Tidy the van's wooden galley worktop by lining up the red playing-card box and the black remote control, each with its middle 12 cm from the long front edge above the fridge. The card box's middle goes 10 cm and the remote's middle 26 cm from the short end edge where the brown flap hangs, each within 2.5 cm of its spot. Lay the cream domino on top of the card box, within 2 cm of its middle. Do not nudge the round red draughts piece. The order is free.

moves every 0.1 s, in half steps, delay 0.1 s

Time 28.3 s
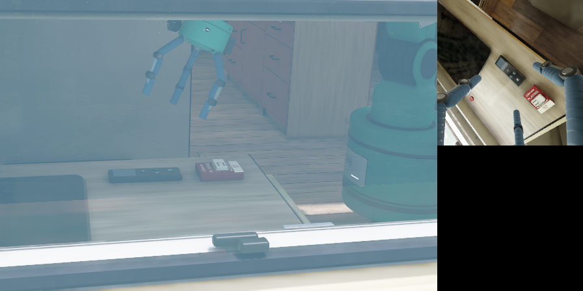C519 R483596584464590476491522597128e595468673

hold
hold
hold
hold
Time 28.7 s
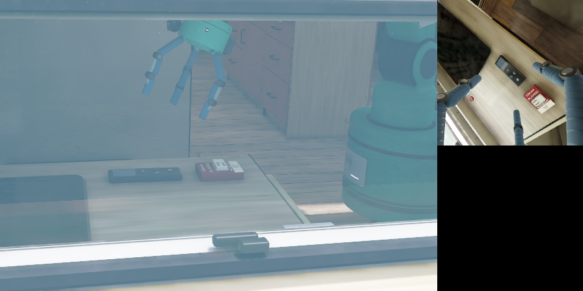C519 R483596584464590477491522597128e595468673

hold
hold
hold
hold
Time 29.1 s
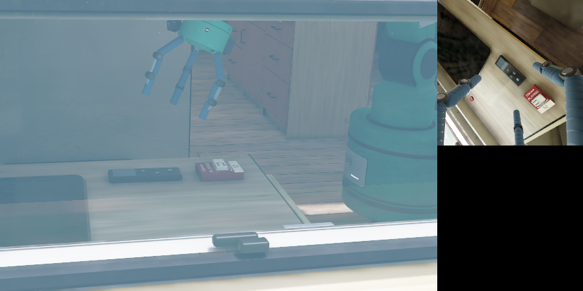C519 R483596584464590476491522597128e595468673

hold
hold
hold
hold
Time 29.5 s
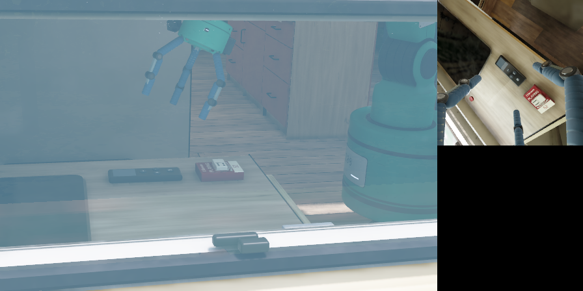C519 R483596584464590476491522597128e595468673

done
